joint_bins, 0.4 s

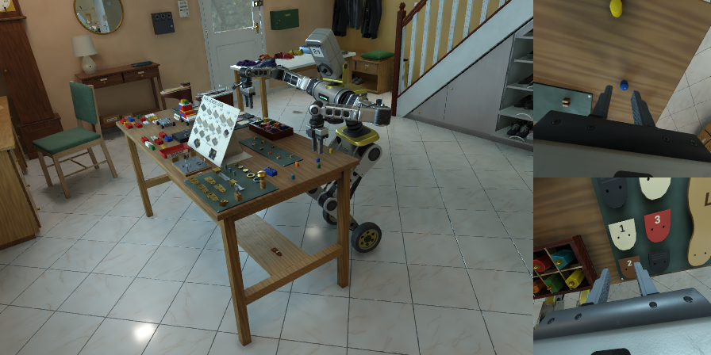R joints 122 70 -108 94 -78 102 12, 421 -399 921, -1 0 -100, 19 -98 0, 42. L joints 123 80 -112 124 -80 95 -125, 334 329 861, 0 0 -100, -19 98 0, 34. Torso joints 254. Base. Camera 1158 1874 1609, -30 -84 -45, -92 37 -8

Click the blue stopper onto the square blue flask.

128 128 128 128 128 128 128 97 128 130 128 128 127 129 126 79 128 128 128 128
